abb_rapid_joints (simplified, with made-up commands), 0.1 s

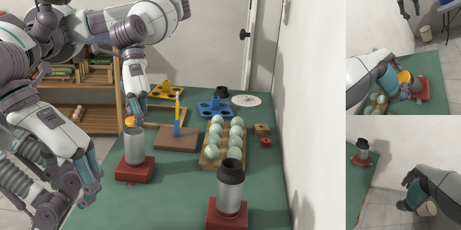R joints 117 106 -62 114 -98 75 -150, 535 -661 234, 0 0 -100, 94 -34 0, 56, tips 21 20 153, 30 96 155, 6 96 155. L joints 138 12 -88 114 76 -62 49, 547 -276 178, 0 0 -100, -50 86 -1, 26, tips 24 -25 134, 25 -89 136, 9 -56 78. Torso joints 286. Camera 812 -1173 660, -15 88 -45, 98 18 1
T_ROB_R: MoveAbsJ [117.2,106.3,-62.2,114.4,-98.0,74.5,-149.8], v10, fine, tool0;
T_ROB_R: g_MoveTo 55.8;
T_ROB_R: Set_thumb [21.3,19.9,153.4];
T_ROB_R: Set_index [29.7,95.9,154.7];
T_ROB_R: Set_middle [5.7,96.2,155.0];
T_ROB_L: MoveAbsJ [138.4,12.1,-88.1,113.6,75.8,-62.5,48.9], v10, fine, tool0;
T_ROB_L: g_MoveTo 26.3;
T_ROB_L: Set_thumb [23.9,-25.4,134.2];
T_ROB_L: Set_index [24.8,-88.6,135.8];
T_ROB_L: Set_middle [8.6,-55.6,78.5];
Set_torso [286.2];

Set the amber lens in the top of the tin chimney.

T_ROB_R: MoveAbsJ [117.0,106.3,-62.6,114.5,-98.2,74.1,-149.7], v20, fine, tool0;
T_ROB_R: g_MoveTo 55.6;
T_ROB_R: Set_thumb [21.3,20.0,153.4];
T_ROB_R: Set_middle [5.7,96.6,154.9];
T_ROB_L: MoveAbsJ [137.5,11.9,-88.5,113.9,74.9,-62.2,49.4], v80, fine, tool0;
T_ROB_L: g_MoveTo 11.3;
T_ROB_L: Set_thumb [24.1,-31.5,132.2];
T_ROB_L: Set_index [25.9,-81.4,133.9];
T_ROB_L: Set_middle [8.6,-55.6,78.4];
Set_torso [288.4];
